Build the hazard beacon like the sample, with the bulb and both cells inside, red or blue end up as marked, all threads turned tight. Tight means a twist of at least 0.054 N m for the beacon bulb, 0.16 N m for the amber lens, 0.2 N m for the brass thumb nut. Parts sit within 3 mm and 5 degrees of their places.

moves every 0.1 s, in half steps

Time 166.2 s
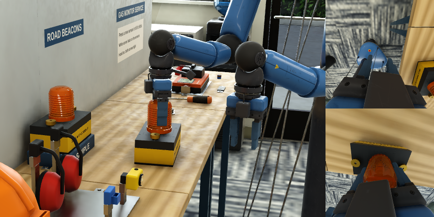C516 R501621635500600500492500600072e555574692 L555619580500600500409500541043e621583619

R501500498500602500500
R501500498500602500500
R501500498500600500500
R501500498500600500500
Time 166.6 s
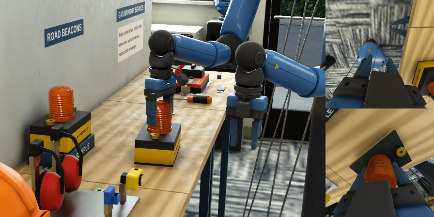C516 R500621635500600500564500577072e555575692 L555619580500600500409500541043e621583619

R501500498500600500500
R501500498500600500500
R501500498500602500500
R501500498500602500500
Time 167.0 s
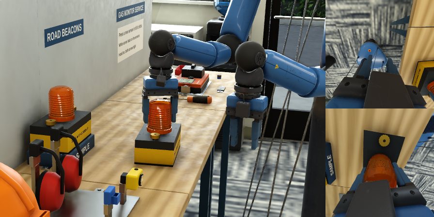C516 R500621635500600500599500510072e555575692 L555619580500600500409500541043e621583619

R501500498500600500500
R501500498500592500510
R501500498500558500500
hold
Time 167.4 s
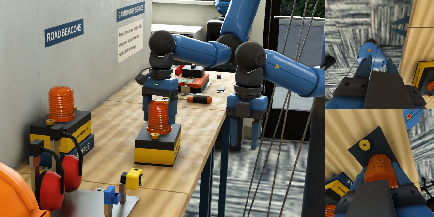C516 R500621635500600500588500452072e555575692 L555619580500600500409500541043e621583619

hold
hold
R500500500500500500500
R499500502500492500500
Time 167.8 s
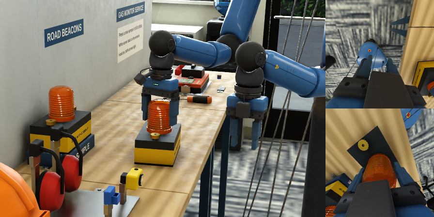C516 R501621635500600500586500448082e555575692 L555619580500600500409500540043e621583619

R499498502500454500500
R500498500500414500500
R500500500500398500500
R500500500500394500500
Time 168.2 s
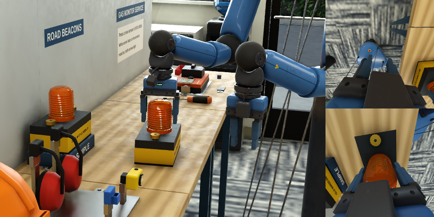C516 R500621635500600500600500490082e555574692 L555619580500600500409500541043e621583619

R500500500500394500500
R500500500500394500500
R500498500500394500500
R500498500500392500500
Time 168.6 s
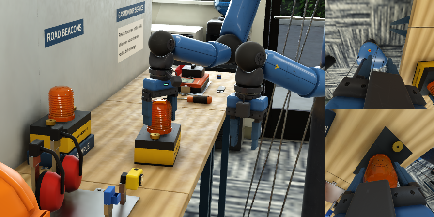C516 R500621635500600500575500566082e555574692 L555619580500600500409500541043e621583619

R500500500500392500500
R502500501500394500500
R502500501500394500500
R500500500500394500500
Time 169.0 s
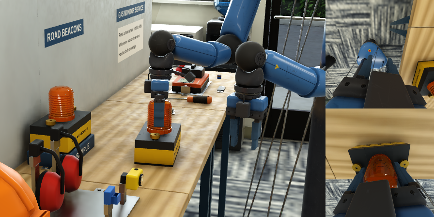C516 R500621635500600500494500600082e555575692 L555619580500600500409500541043e621583619

R500500500500394500500
R499498502500394500500
R499498502500392500500
R500500500500394500500
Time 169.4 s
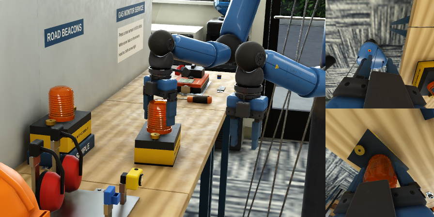C516 R500621635500600500423500563082e555574692 L555619580500600500409500541043e621583619

R502500501500394500500
R502500501500392500500
R500500500500394500500
R500498500500402500500
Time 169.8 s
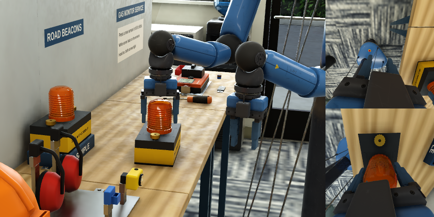C516 R501621635501600500400501497082e555574692 L555619580500600500409500541043e621583619

R500498500499438502500
R500500500499478502500
hold
R500500500500500500495
hold
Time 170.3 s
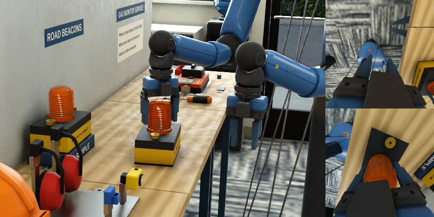C516 R500621635500600500408500460082e555575692 L555619580500600500409500541043e621583619

hold
hold
hold
R502498501500502500495
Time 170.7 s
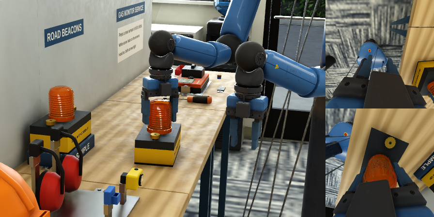C516 R500621635500600500408500460077e555575692 L555619580500600500409500541043e621583619

hold
R500500500500500500495
hold
R500500500500500500495
hold
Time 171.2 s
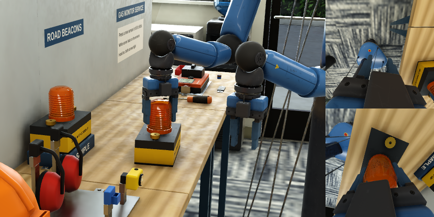C516 R500621635500600500408500461072e555575692 L555619580500600500409500541043e621583619

hold
R500500500500542500500
R500500500500586500500
R500500500500600500500
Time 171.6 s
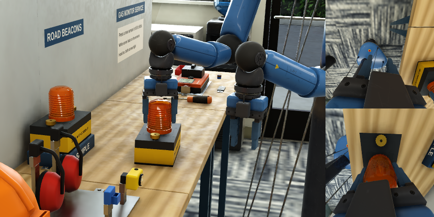C516 R500621635500600500400500502072e555575692 L555619580500600500409500541043e621583619

R500502500500600500500
R500502500500600500500
R500502500500600500500
R500502500500600500500
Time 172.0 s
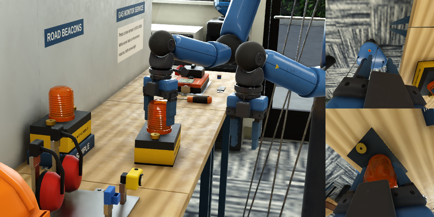C516 R500621635500600500429500571072e555575692 L555619580500600500409500541043e621583619

R500504500500600500500
R502504501500600500500
R502504501500602500500
R500504500500602500500
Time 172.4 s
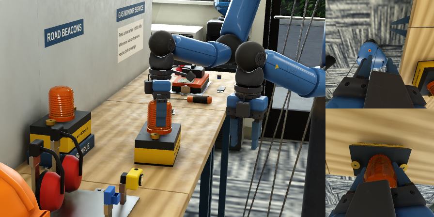C516 R500621635500600500499500600072e555575692 L555619580500600500409500541043e621583619

R501504498500600500500
R501506498500600500500
R501506498498600499500
R501506498500600500500
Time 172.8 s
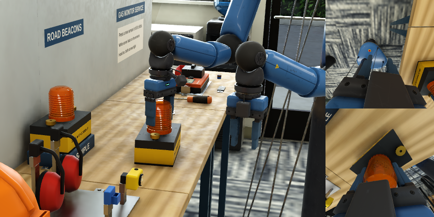C516 R500622635500600500569500573072e555574692 L555619581500600500409500541043e621583619

R501506498500602500500
R501506498500602500500
R501508498500594500500
R501506498500560500500
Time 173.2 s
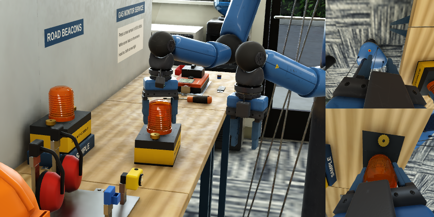C516 R501622635500600500599500512072e555574692 L555619580500600500409500541043e621583619

hold
R500504500
hold
R500504500500506500512
hold
R500504500500504500500
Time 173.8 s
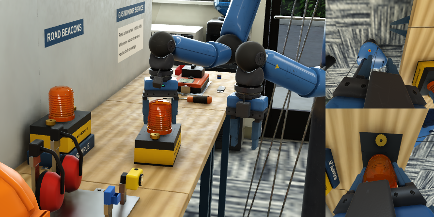C516 R501622635500600500600500509072e555575692 L555619580500600500409500541043e621583619

hold
hold
hold
R500496500
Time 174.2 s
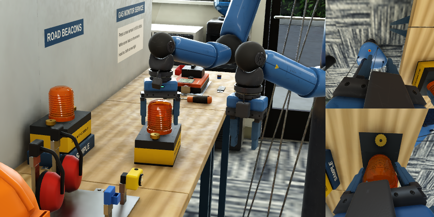C516 R501623635500600500600500507084e556575692 L555619580500600500409500541043e621583619

R500482500
R500462500
R500438500499500502500
R500418500496500505500
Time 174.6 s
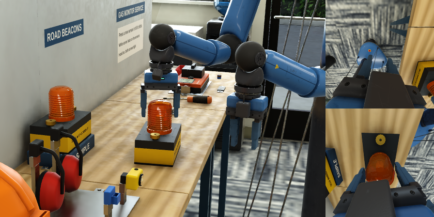C516 R500614635499600500600501507084e555574691 L555619580500600500409500541043e621583619

R498408504486500513500
R499410513477500523500
R511438540480500522500
R521470568488500517500
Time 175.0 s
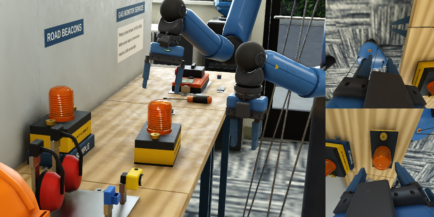C516 R501597639486598486599515506084e559577697 L555619580500600500409500541043e621583619

R527498588495500511500
R531514599502500505500
R534520602506502502500
R532520601506502501500
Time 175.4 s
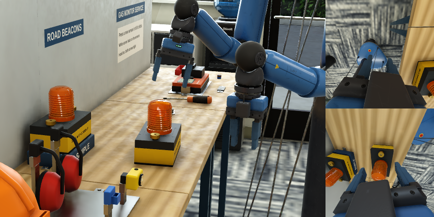C516 R508598660480597485598521506084e573582712 L555619580500600500409500541043e621583619

R531520594505500498500
R530518583506500496500
R521514562
R514508539503500497500
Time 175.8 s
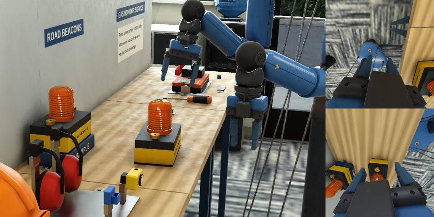C516 R514601677482598488598519506084e584583721 L555619580500600500409500541043e621583619

R507504518
hold
hold
hold
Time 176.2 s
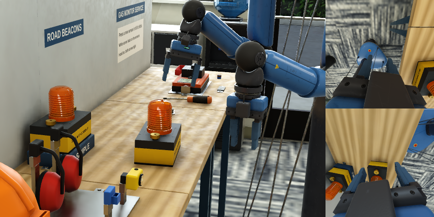C516 R515602680482598489598518506084e586583722 L555619580500600500409500541043e621583619

hold
hold
hold
hold
